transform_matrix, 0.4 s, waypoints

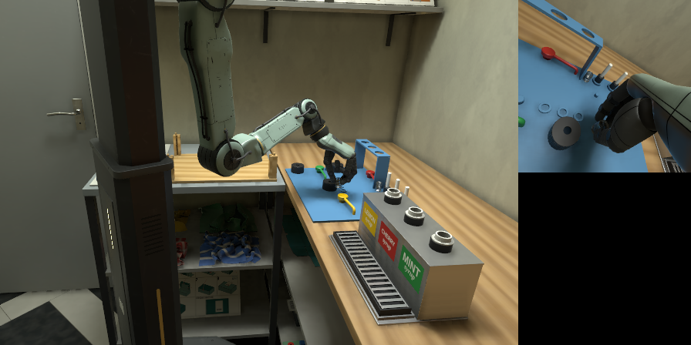R 555 -21 72, 4 -3 -100, 69 -72 5, 12, tips 19 39 149, 31 70 150, 7 70 150, -13 49 73. Base. Camera -309 -800 533, 53 77 -37, 83 -56 3
matrix: 0.719 0.694 0.037 0.555 0.695 -0.719 -0.030 -0.021 0.006 0.047 -0.999 0.072; gripper: 0.012; thumb: 0.019 0.039 0.149; index: 0.031 0.070 0.150; middle: 0.007 0.070 0.150; ring: -0.013 0.049 0.073
base: 0.000 0.000 0.000

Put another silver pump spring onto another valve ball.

matrix: 0.720 0.693 0.035 0.529 0.694 -0.719 -0.037 -0.079 -0.001 0.051 -0.999 0.131; gripper: 0.000; thumb: 0.021 0.056 0.144; index: 0.029 0.060 0.147; middle: 0.007 0.062 0.147; ring: -0.013 0.050 0.069
